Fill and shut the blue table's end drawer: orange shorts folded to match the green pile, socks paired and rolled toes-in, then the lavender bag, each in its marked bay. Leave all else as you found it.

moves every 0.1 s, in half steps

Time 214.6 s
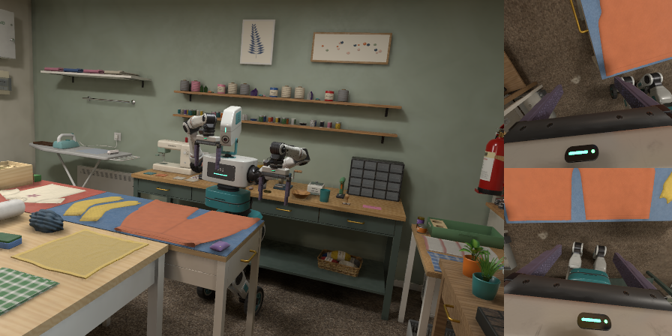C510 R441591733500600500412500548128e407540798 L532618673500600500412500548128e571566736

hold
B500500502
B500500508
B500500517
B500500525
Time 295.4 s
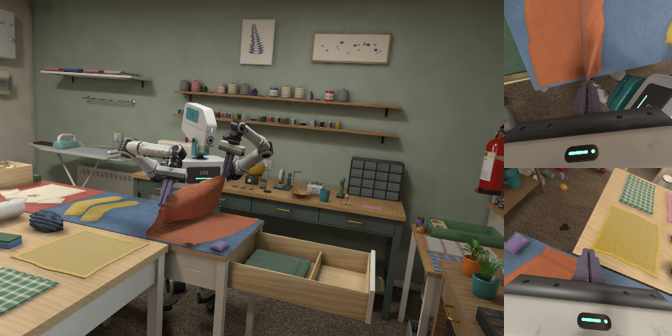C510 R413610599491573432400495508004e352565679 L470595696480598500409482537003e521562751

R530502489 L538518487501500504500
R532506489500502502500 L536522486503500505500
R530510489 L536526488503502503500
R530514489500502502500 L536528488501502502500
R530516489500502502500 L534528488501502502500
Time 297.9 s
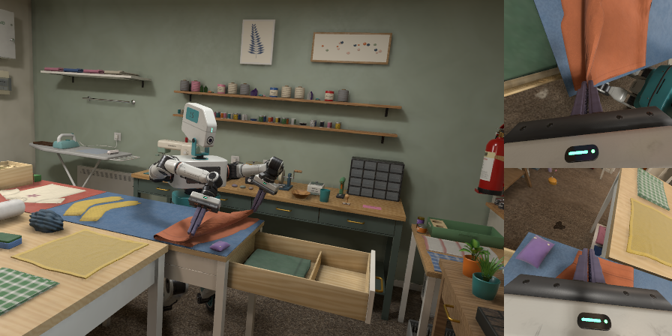C510 R445634588475571434403483519004e400581674 L509633682467594508415466541003e536588749

R500500498500502502500
R500500500
R500500500500500500500
hold
hold
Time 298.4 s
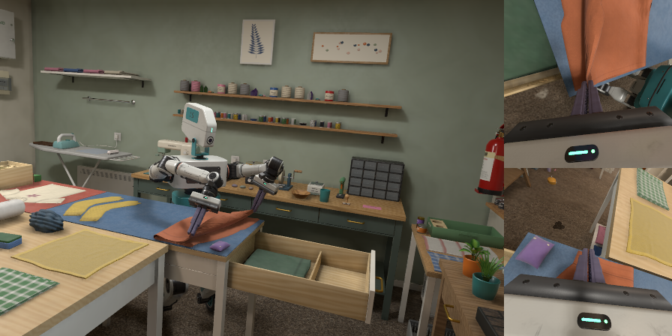C510 R445634588474571434403483520004e401582674 L509633682467594508415466541003e536588749

hold
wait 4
R502502500 L504504501
R504506499 L506508500
R509510498 L511514499
R511512497 L515518500
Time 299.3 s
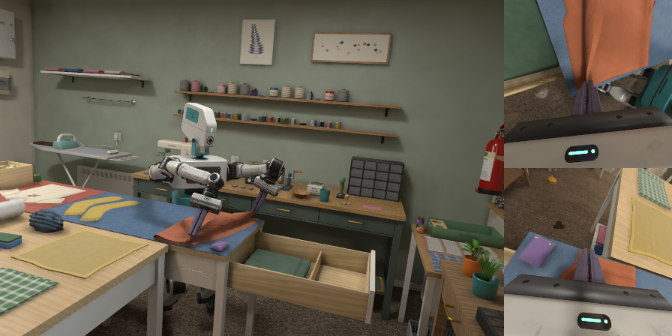C510 R447635587474571434403483520004e402583674 L511635682467594509415466541003e536589749

R511512497 L517520498500500502500
R511512499 L515520498
R511514499 L515520498
R511512497 L515520498
R509508496 L513516499
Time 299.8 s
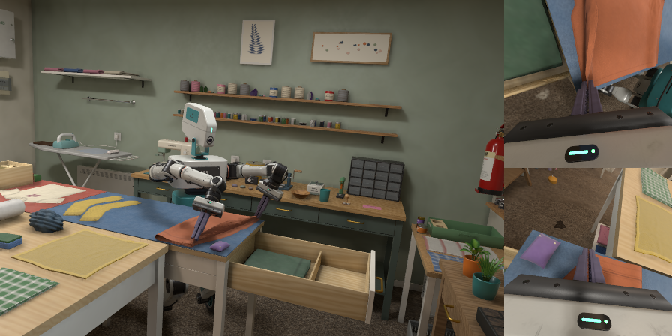C510 R450639587474571434404483520004e407587675 L515641681466594508415465541003e537592749

R506508500 L510510501
R502504499
L502502500
R500500500 L500500500502500500500
hold
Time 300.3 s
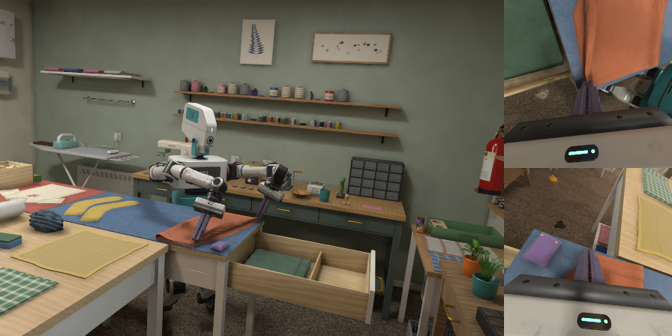C510 R451640587474571434403483520004e408588676 L516642681465593509415465540003e537592749

hold
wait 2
R500500498500500500518 L501500502500500500519
hold
L500500500
hold
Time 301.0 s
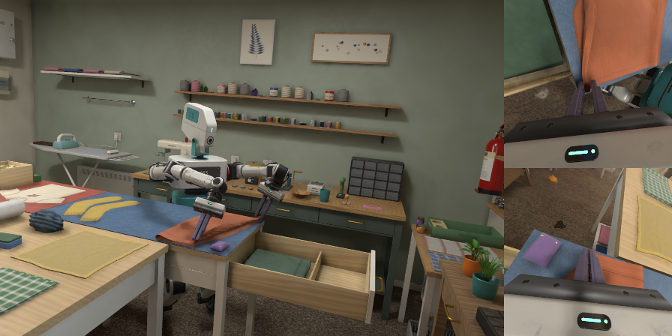C510 R451639587474571434403483520004e408588676 L516642681465593509415465540017e537592749

hold
L500500500
hold
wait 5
R508492500 L507494498
R514482501 L516486494499500498500
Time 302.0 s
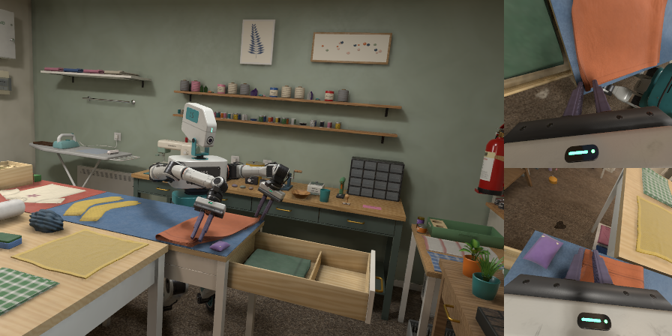C510 R452638586474571434403483520022e409588676 L517641681466594509415465540022e537592749

R516472508502498499500 L521478491
R513462514503496497500 L519470490499500496500
R512458519503496495500 L517462488498500493500
R508458525506496493500 L514456485496500493500
R501456529506496493500 L508454485496500493500
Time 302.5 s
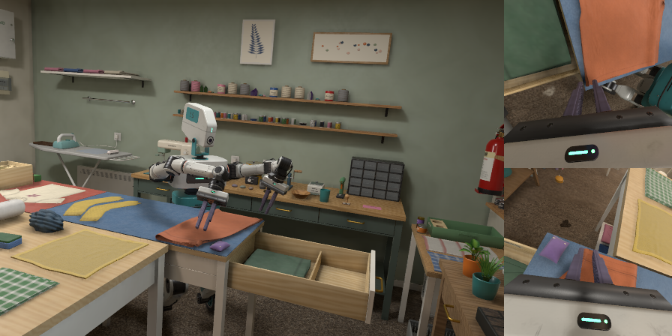C510 R455629591479574436402486516022e408582678 L522632678470595506414470541022e532587745

R494458532503496495500 L502456484498500493500
R491468527503496495500 L500464485498500493500
R491478520 L498474491
R495488511502500499500 L501486496
R499498504 L500496498
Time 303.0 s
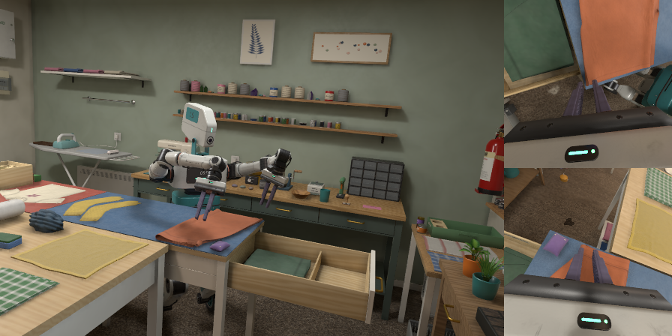C510 R453621597484576437401490513022e399574677 L522623675474596505413474542022e526582742

hold
hold
hold
B500500505
B500500515
B500500525
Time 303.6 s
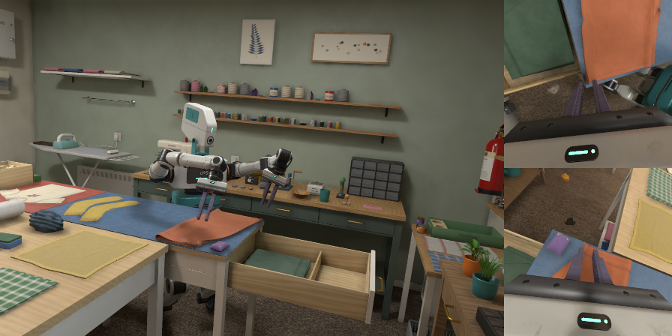C510 R457621598485576437401490511022e401574676 L524623677474596504412474540022e527582744

R504498501500498500500 B500500535
L501500502 B500500544
R502500500 B500500552
R502500500 B500500559
R502500500 B500500565
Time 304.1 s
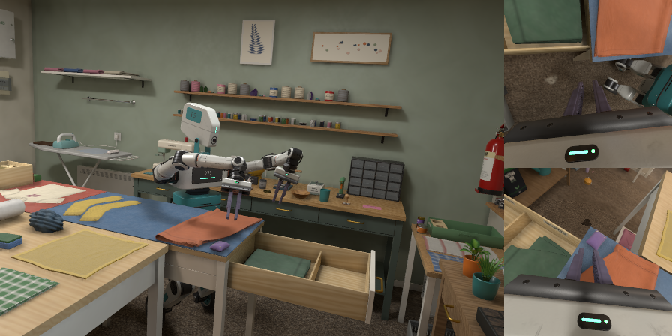C510 R489621608497576436401490493022e421574675 L541623698473596499406474523022e532582764

L502500500 B500500571
R501500502 B500500575
L500500502 B500500577
B500500577
Le497490503 B500500577
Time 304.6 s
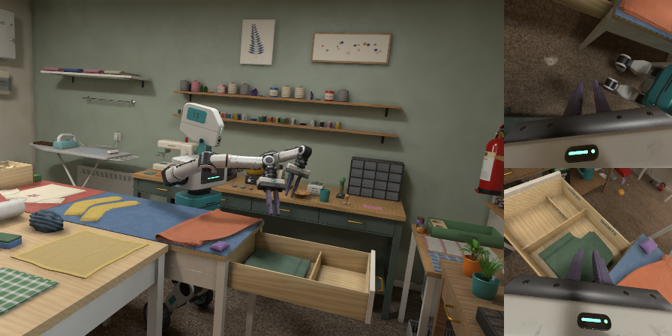C510 R537621635515576437407489464022e451574680 L560623736475596492404474495022e532582798

B500500575
B500500572
B500500567
B500500562
B500500555
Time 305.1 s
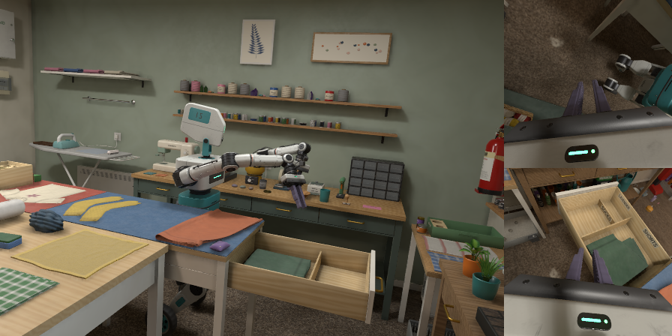C510 R572621673532576444420489441022e477574693 L567623776478596485408474470022e523581828

R499500498 L500500498 B500500547
B500500538
B500500529
B500500520
R500500498 L500500498 B500500509
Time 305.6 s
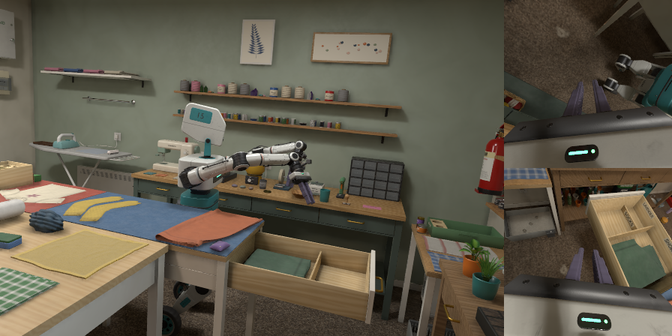C510 R585621694539576449429489430022e489574701 L566623796480596482413474457022e516581841

R499500496 B503500502
L499500498 B512500499
B522500499
B533500500
B542500500
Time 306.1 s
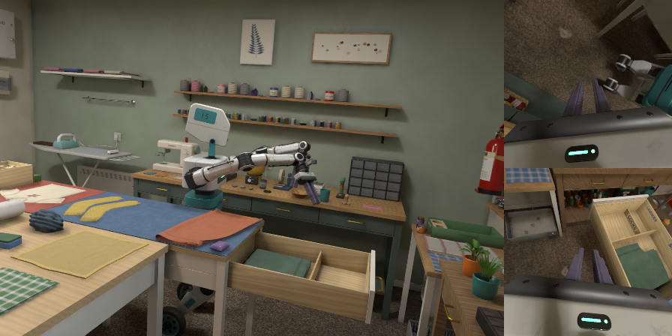C510 R594621693540576449429490430022e498574699 L575623795480596482413474457022e525581840

B549500500
B555500500
B561500500
B564500500
B565500500
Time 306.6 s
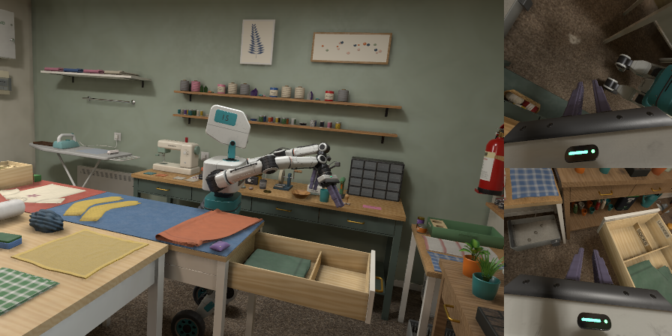C510 R625621687539576449429490430022e529574693 L606623789480596482413474457022e556581834

B564500500
B563500500
B559500500
B554500500
B547500500
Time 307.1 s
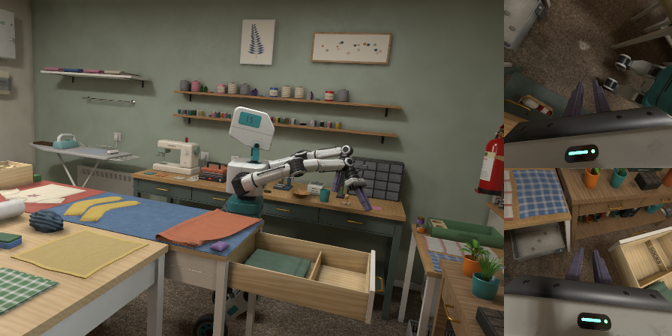C510 R659621681539576449429489430022e562574687 L640624783480596482413474457022e590581827

B539500500
B530500500
B520500500
B510500499
B502500498
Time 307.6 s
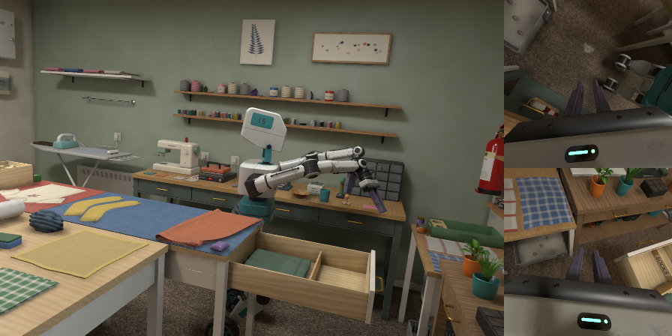C510 R673621678539577449429489430022e577574684 L655624780480596482413474457022e604581825

B499500494
B500500488
B501500481
B500500475
R499500498 L500500498 B500500470
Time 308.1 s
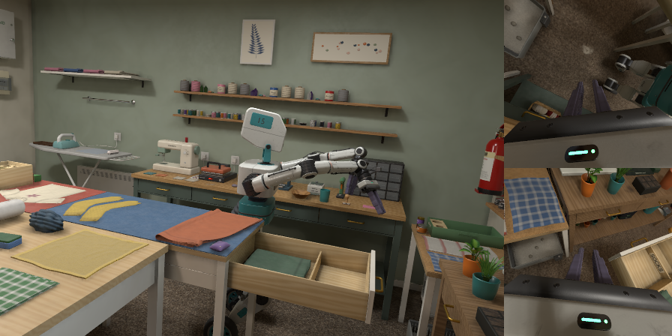C510 R668621669536576447425489434022e572574681 L655623772479596483411474462022e607581819

B500500464
R500500498500502500500 L500500498 B501500458
B500500453
R498500500 B500500448
B500500444
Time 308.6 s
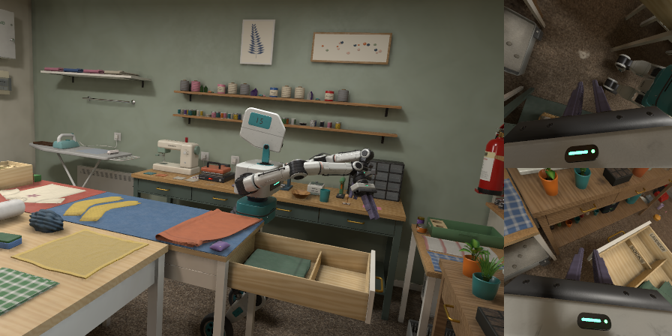C510 R652621646528576442416489447022e557574671 L654623749477596487407474476022e615581801

L500500498 B500500440
B500500435
B500500431
B500500428
R498500500 B500500426
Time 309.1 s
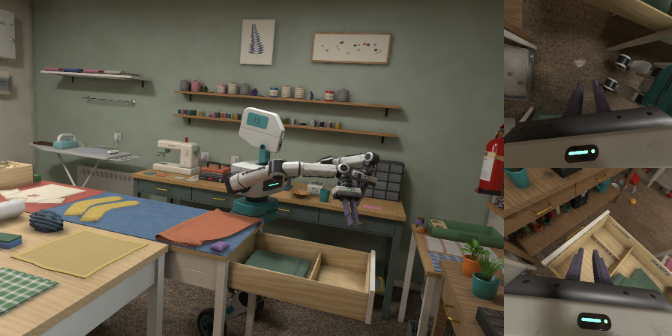C510 R613621610510576436405490472022e531574661 L644623709474596494403474503022e620581772

L498500500 B500500423
B500500421
B500500419
B500500418
B500500418
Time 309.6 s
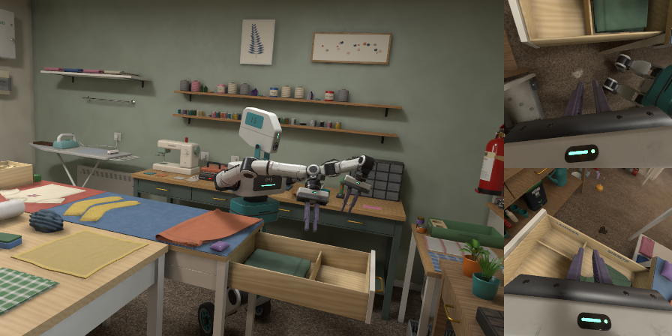C510 R560621585490576436401490503022e498574659 L620623670473596502409474532022e617581737

B500500418
B500500418
B500500418
B500500419
B500500421
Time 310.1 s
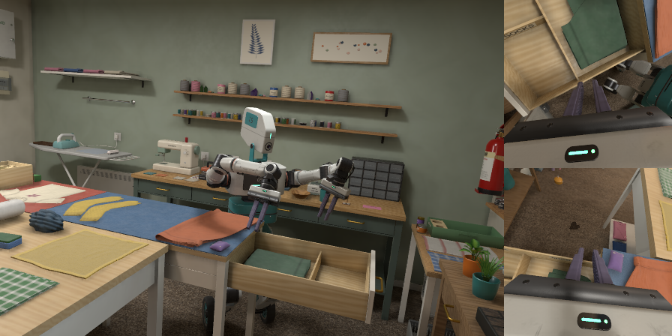C510 R501621578471576442406490534022e465574667 L584623639475596511424474559022e603581704

B500500423
B500500426
B500500429
B500500432
B500500436
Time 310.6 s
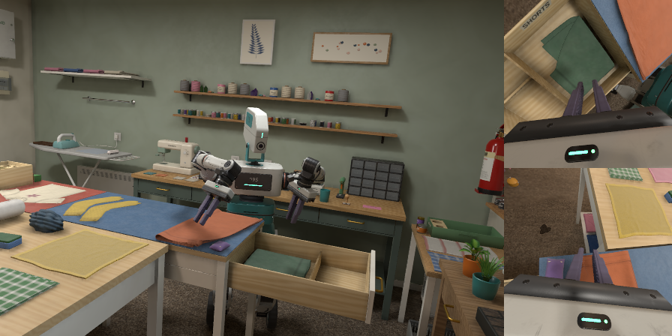C510 R448621588456576453420490559022e439574683 L546623622479596517444474578022e581581679

B500500440
B500500444
R502500499 B500500448
B500500453
L502500499 B500500459
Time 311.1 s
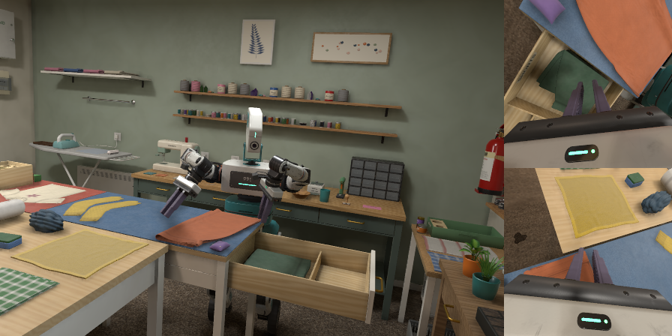C510 R415621602447576463433490573022e423574700 L517623618483596521460474588022e562581665

B500500465
B500500470
B500500476
B500500482
R502500499 L502500500 B500500488
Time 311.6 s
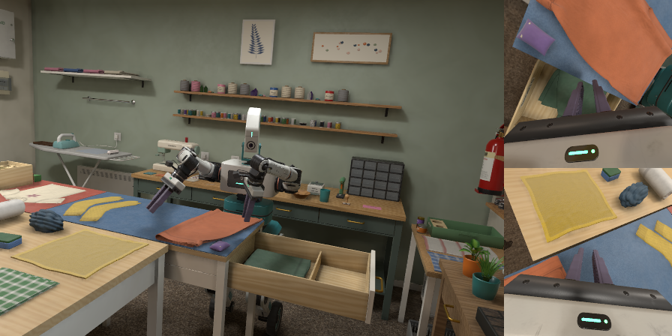C510 R395621615443576470443490581022e417574709 L499623617486596523471474592022e551581660

B500500494
R502500499
hold
hold
hold
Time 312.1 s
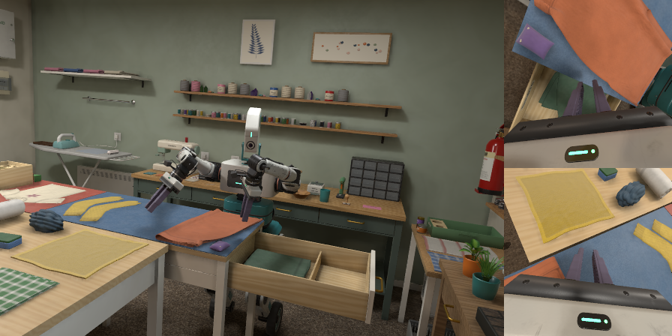C510 R394621616443576470444490582022e417574710 L497623618486596523472474593022e550581660

R506498508499502496520 L502498507498502500520
R514494518498506491500 L505496514496504499500
R522490528497508487500 L507494522492508498500
R528490536496510484500 L509496529490510498500
R534490546495514480500 L511496538490510498500
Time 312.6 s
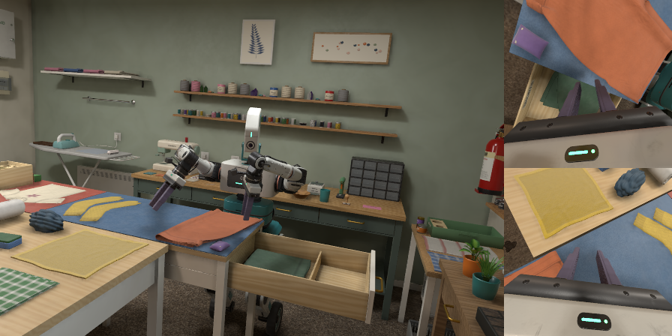C510 R398619622448581471448497585042e413571713 L499623622489598518477480595043e559580659

R541490552496516476500 L512494542490512498500
R544492554496516474500 L512494544488514497500
R545496557494516474500 L513496547488514497500
R547496557494516474500 L513496545488514497500e543490511
R547498557496516474500 L513496545486514497500e536486511
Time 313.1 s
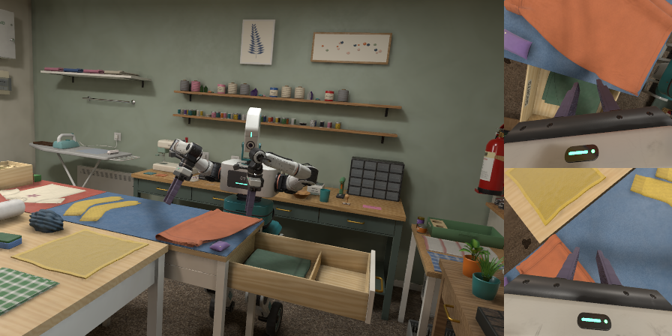C510 R411617637464589473463513592042e403566723 L503621634493599507489492599042e572578661

R547498557496516474500 L511498546488514497500e532490510
R549500558495516472500 L511498546488514497500e528490511
R549500558495516472500 L512500544488516497500
R551500560496516474500 L509500546488514497500
R551500560498518477500e477494535 L509500546490514498500
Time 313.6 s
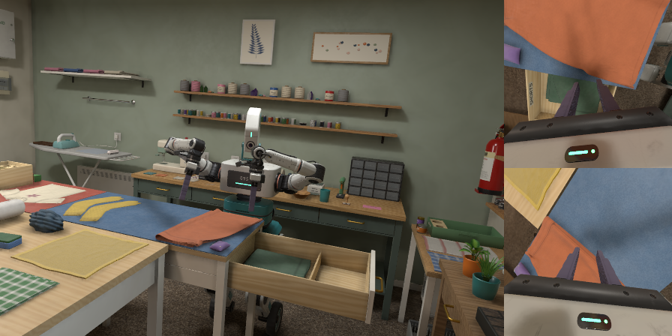C510 R425617654483594472482525595042e394565734 L506621647496600494503506600042e580575664

R549502560501518480500e484492531 L511500546491514496500
R548508562506518485500 L511502548497514497500
R549512566509520490500 L510508550502512499500
R551518567510520492500 L510512550502512499500
R551522567512520493500 L510518552503514497500
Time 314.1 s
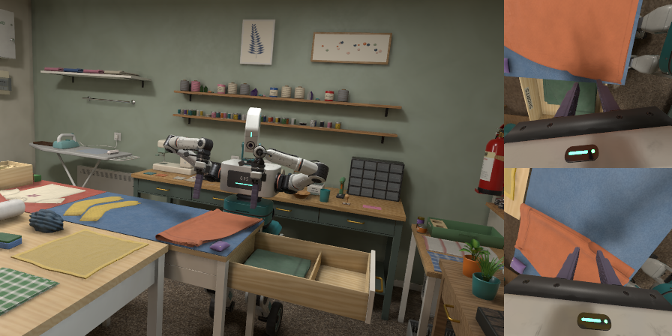C510 R437619670490597477501524597042e392563739 L508622659496600491514510598042e584575666

R551528569513522491500e508488502 L508522551505514497500
R553532569513522491500e507488504 L508526551504512499500
R554536571510520492500e508492500 L507528553502512499500
R555538569510520492500e507494496 L508530551502512499500
R548536562510518492500e508494494 L505528545502512499500
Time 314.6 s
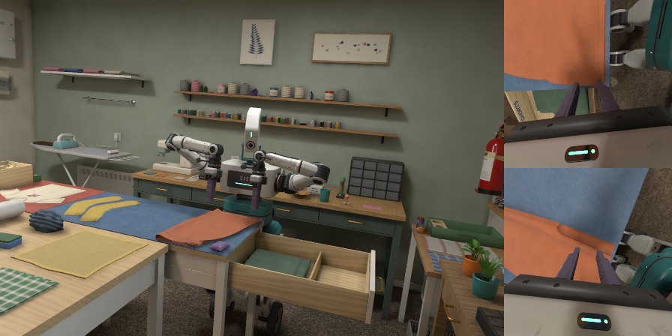C510 R452628689494599488522513597042e395560739 L511629674498600493527507596042e585576665

R541530552510514492500e508496494 L505524536502510499500
R531522539508510494500 L503518528502506499500
R522516526503508497500 L503514521502504499500
R511510515502504499500
L501502502
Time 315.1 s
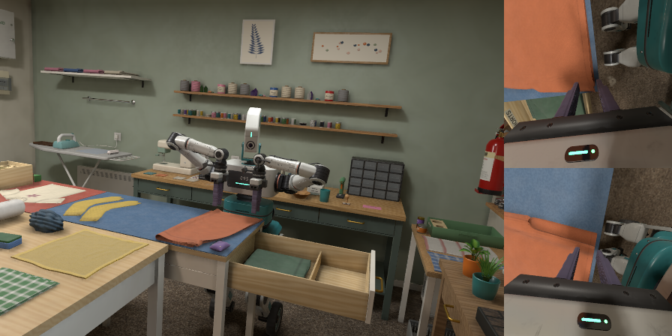C510 R462635701498600495534506594042e396559738 L512635682498600495534505594042e585577665

R500500500 L500500500
hold
hold
R502506499 L500504500
R504512499498500500500 L500512500498502501500
R504518499 L500518500
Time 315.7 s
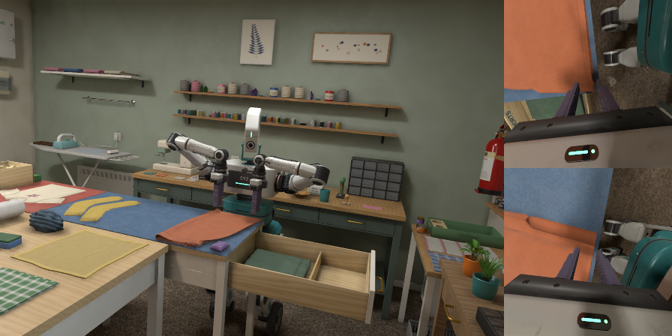C510 R462636701498600495534506594042e397559737 L512636682498600494534506594042e585578665

R507522498496500501500 L500522502498500501500e502502500
R509524498 L500524502
R507522498496500501500 L501522502498500501500
R505518497 L502518500496500501500
R504514499 L500514500
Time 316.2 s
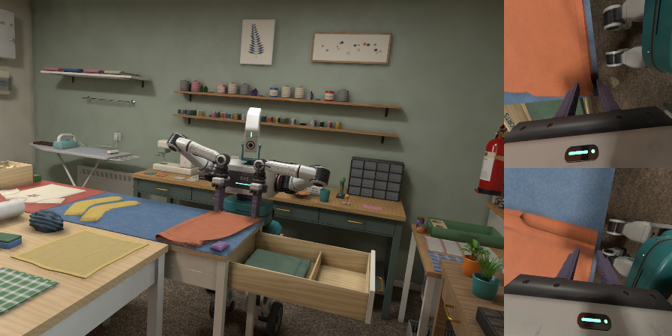C510 R464642700497600491534509594042e398560735 L512642683497600492534509594042e585579664

hold
L500502500
R500500500
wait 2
L500502500
L500506500
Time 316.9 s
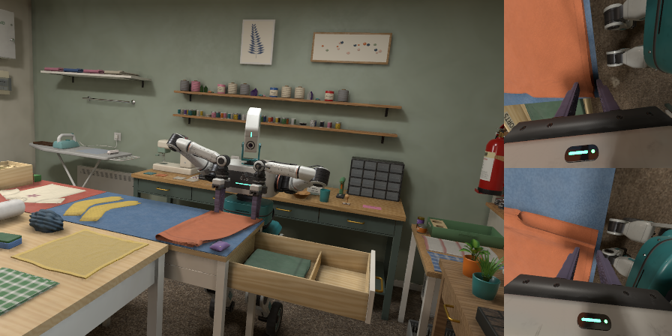C510 R464643700497600491534509594042e398560734 L512643683497600491534509594042e585580664

L500506500
L500506500
L500506500
L500506500
L500506500
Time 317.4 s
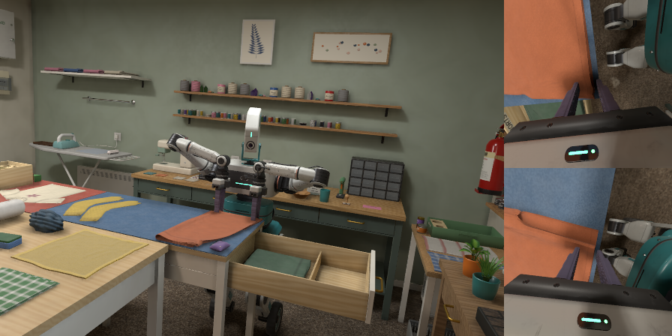C510 R464643700497600491534509594042e398560734 L512645683497600491534509594042e585580664

L500506500
L500506500
L500508500
L500500500
hold
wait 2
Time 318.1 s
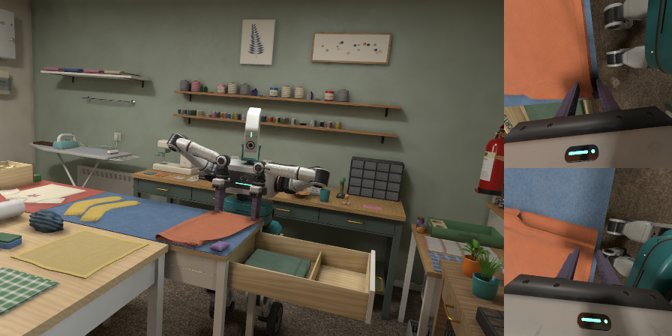C510 R464643700497600491534509594042e398560734 L512645683497600491534509594042e585581664

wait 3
R500502500
R500504500
R500506500
R500506500
R500506500
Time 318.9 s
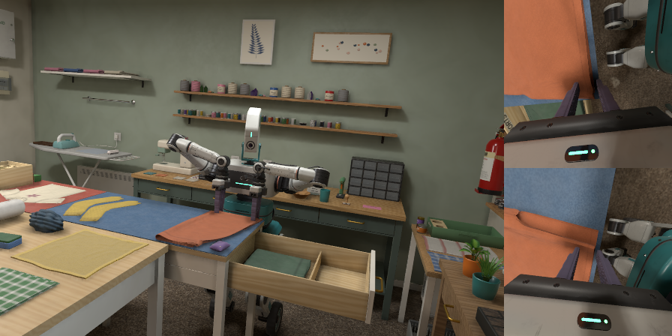C510 R464644700497600491534509594042e398560734 L512645683497600491534509594042e585581664

R500506500
R500506500
R500506500
R500508500
R500508500
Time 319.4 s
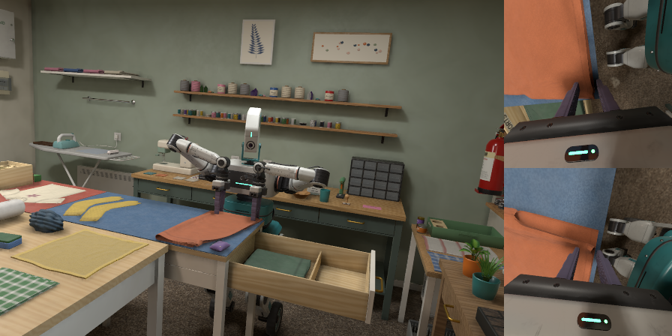C510 R464645700497600491534509594042e398561733 L512645683497600491534509594042e585581664

hold
R500500500
L500500500
hold
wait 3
R498504501502500499500 L500504500502500499500
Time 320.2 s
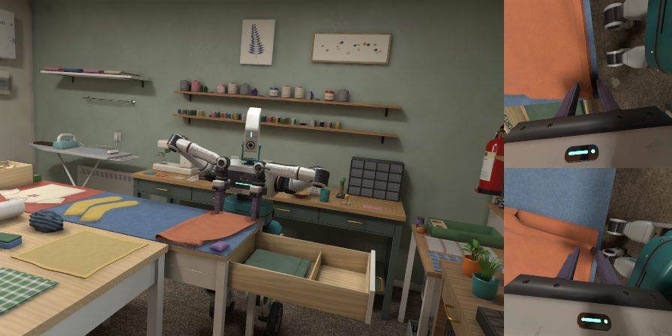C510 R464645700497600491534509594042e398561733 L512645683497600491534509594042e585581664

R497506503504500499494 L500506498504500499494
R496506499 L499506496
R497504497500502502486 L498504493500500500486
R495504495498502501500 L498504491496500499500
R497506495498500501490 L500506494496500501490
